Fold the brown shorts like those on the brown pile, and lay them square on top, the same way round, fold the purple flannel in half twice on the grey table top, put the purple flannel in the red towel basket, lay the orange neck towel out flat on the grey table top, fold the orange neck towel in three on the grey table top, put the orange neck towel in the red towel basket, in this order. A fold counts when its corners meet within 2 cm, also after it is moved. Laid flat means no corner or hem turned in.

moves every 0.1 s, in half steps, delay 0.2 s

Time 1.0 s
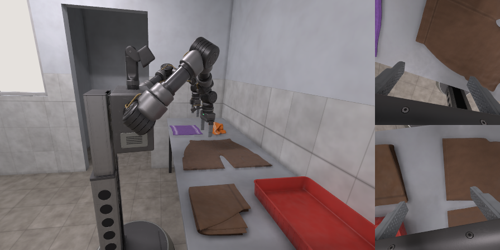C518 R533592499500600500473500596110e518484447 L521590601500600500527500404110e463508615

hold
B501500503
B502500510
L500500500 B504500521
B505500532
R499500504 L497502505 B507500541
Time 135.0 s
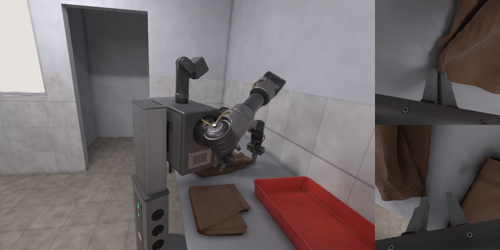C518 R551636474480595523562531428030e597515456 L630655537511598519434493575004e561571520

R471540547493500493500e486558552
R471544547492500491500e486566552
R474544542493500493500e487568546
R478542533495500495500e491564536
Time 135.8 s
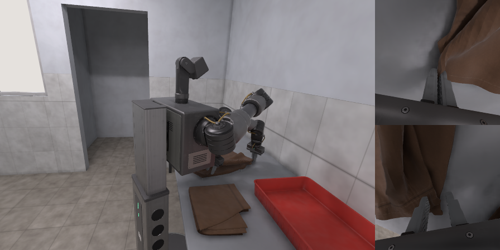C518 R542651488486598516564521426030e594536470 L629655537511598519434493575004e561571520

R495522505e510538500
R496514503e511532496
Re507516496
hold
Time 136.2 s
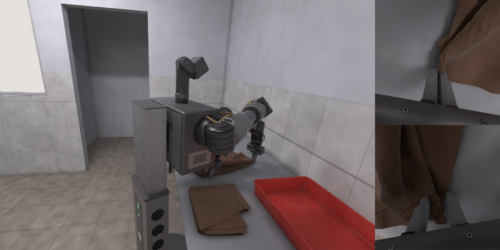C518 R541657490486598516564521426030e596546471 L629655537511598519434493575004e561571520

hold
hold
hold
R500500502500500500492e504508497
R498500502500500500490e505514497
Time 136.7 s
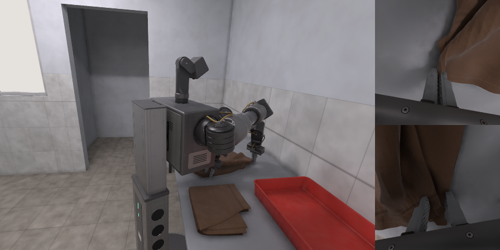C518 R541657490486598516564521426030e597548471 L629655537511598519434493575004e561571520

R496500503500500500490e505518497
R496500503500500500490e505518497
R495502505e505520497
R497500505500500500495e505520497
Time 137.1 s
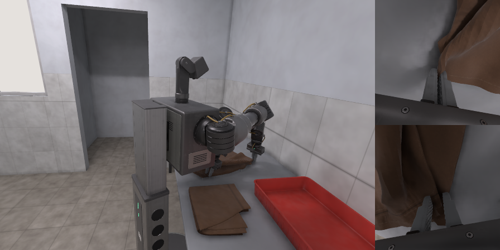C518 R540657490486598516564521426013e598550470 L629655537511598519434493575004e561571520

R495500505500500500495e505522497
Re505520497
R498502502
hold
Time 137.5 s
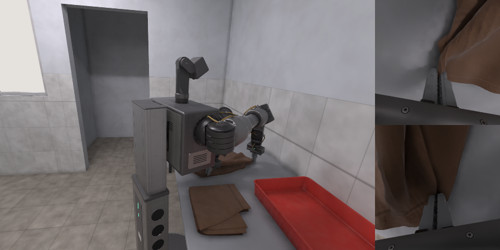C518 R540657491486598516564521426003e599554470 L629655537511598519434493575004e561571520

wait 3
R500498498 L500498498
R499494496503500504500
R496490493507500505500 L502498498
R496488489510502508500 L501498496498500500500
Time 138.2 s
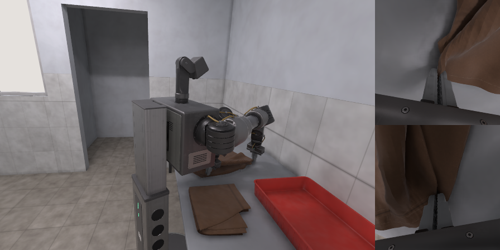C518 R540657491486598516564521426003e600555469 L629655537511598519434493575004e561571520

R493486485513500512500 L500498492498500498500
R491488486513500514500 L500498492
R487494486515500513500 L501500494498500498500
R485500487517500513500 L501502494
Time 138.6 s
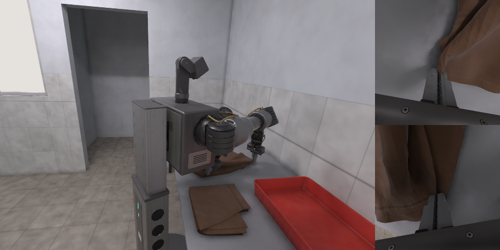C518 R539655489481596522563528427003e604556464 L630655536512598518434494575004e561570520

R484506489515500513500 L501502494498500498500
R484508491513500512500 L501504494
R486508493510500508500 L499504496
R491506496507500505500
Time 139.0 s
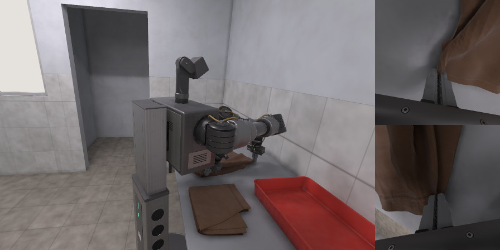C518 R536655487473591531560541431003e611564456 L630655535513598517434496575004e561570521

hold
R498502498500500502500
hold
hold
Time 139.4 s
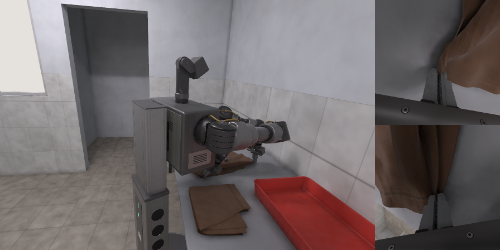C518 R534656486470588536558547433003e614570451 L630656534513598516434496575004e561570522

hold
R496498503500500500507 L501500496500500500510
R495496505500500500518 L505502493500500498517
R493494507 L508502490e502504487
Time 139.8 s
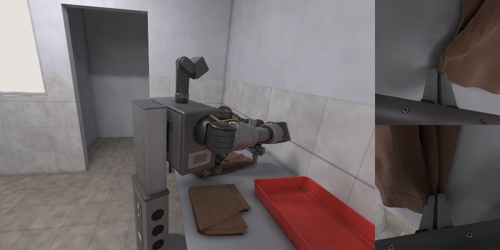C518 R534656486469588536558547433003e614571451 L630656534513598516434496575004e561570522

R495494507 L509500492e502502487
R495496505 Le504500489
hold
hold
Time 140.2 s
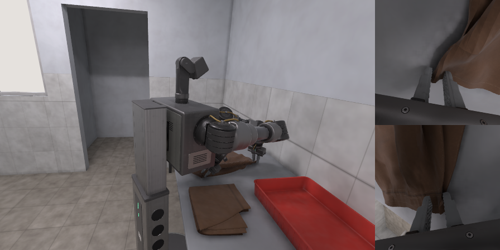C518 R533655487469588536558547433021e613570452 L631656533514598516434497575021e561571520

hold
R502500498 L505502495e500494498
R503500495 L510502490495502497500e501496504
R506500491 L518500478493502493500e500496502
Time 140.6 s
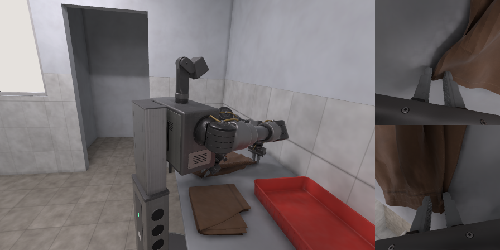C518 R533655487469588536558547433021e613569453 L631656533514598516434497575021e561570519

R509500486 L525500472488502490500e499498506
R516500480 L526502466485502489500e502496512
R523498473 L523498471485502487500e498492531
R532492465498500498500 L516486478485502487500e498476551
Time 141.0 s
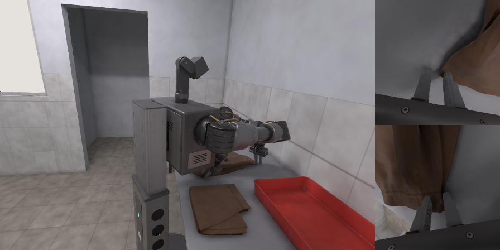C518 R534655485469588536558547433021e614570451 L635656528518598510435504576021e561570519

R541486459495500495505 L508468488487502488505e495464564
R550472455493500493500 L499442494488502490500
R553462459493500493500 L489426496491502494500
R549460468493500493500 L476430505493500497500
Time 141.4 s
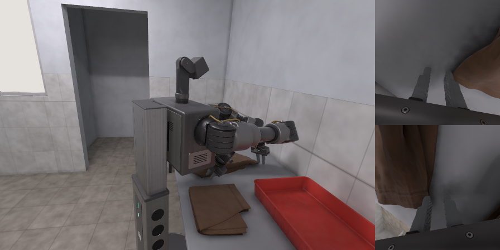C518 R541653478471589534559545432022e618567444 L638653524526597501437516576026e561566528

R541464480495500495500 L462448514494500501500
R536468489495500495500 L442462534495500503500
R533472493495500497500 L425468554495502505500
R530474496495500497500e500450482 L410472567
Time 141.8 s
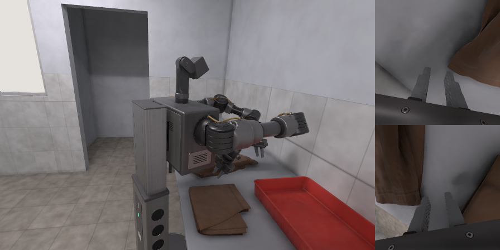C518 R550646472474592530560540431026e622555436 L633640526528596497437521575026e557555542

R528476498495500497504 L402478569497500505504
R528480498495500495500 L399486563495500505500
R529486500495500497500 L399492557495500507500
R529492504495500497500 L400498553497502507500e430484579
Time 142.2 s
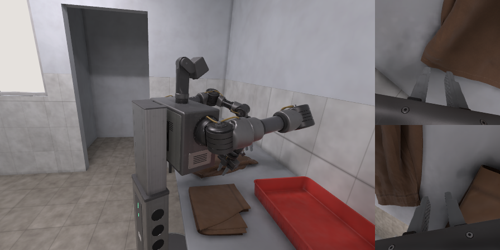C518 R556641472477593527561536429030e623546432 L615635538526596495437521575030e546547563

R530494508495500497500 L402502548497502507500e432484569
R529496512 L397506545497500507500
R527496515497500496500 L393508546498500509500
R528498519497500496500 L394508542498500509500
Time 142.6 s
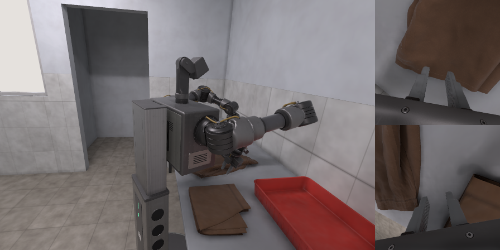C518 R562639473479595525562533428030e623541429 L596635548522597492437520575030e533544579

R529498521497500496500 L397508535497500507500
R531498522495500497500 L403508526497500507500
R534498526495500497500 L411508516497502507500
R535500530497500496500 L424508505499502506500e456496523
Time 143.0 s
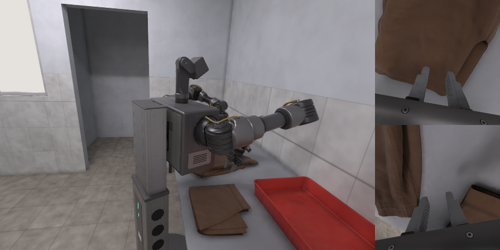C518 R568639476480595523562530428030e623540428 L576636555519598491436519575030e518544591

R537502533497500496500 L432510497499500506500
R541506541497500496500 L437512492499500506500
R543510551495500495500e490500531 L441514491499500506500
R545514560e486502540 L444518493499500506500
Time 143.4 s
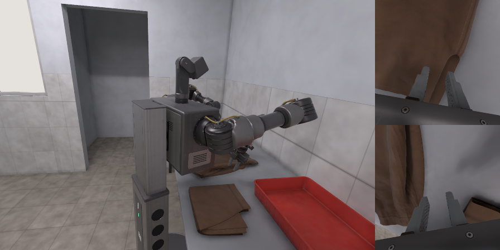C518 R575639482482596520563527427030e622538429 L561638556515598490436517575030e508544597

R546514566495500495500 L448518494499500506500
R544514565 L456518495
R539514560497500496500 L466516495499500504500
R529512543 L477512497
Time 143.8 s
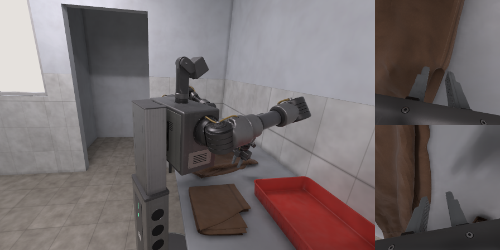C518 R583641494485597517564523426030e620539436 L550641555511599490435515575030e503545599

R518508529 L485508497
R509504514500500498500 L493504497500500502500
hold
hold
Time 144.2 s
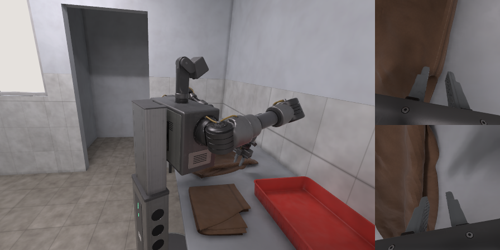C518 R588643502486598516564521426030e617541442 L546643554510599489435514575030e501547600

hold
hold
R493500495 L500502500
R484502491 L502508502502500502500
R470504484502500502500 L506516501
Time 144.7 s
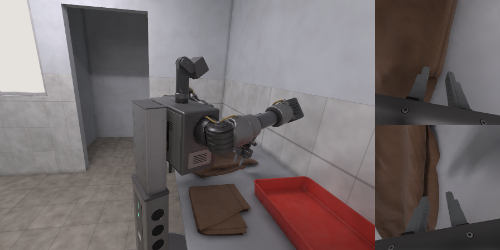C518 R589644502487598516564521426030e617541443 L546643554509599489435514575030e501547600

R457506478503500504500 L509524502505500503500
R445506472503500504500 L509530502505500505500
R439508470503500504500e502504500 L507532503507500507500
R439508472 L504532501
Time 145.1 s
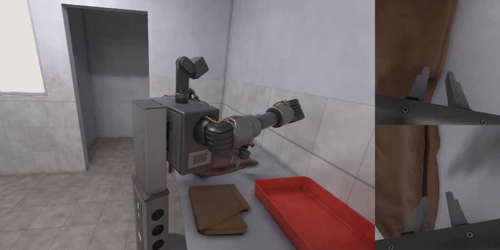C518 R582644499485597517564522426030e618542442 L547647554507599491435511575030e504549599

R441508473 L502530502
R446506476 L502526500502500500500
R449506478 L502524500
R458506482 L502520498e509508496
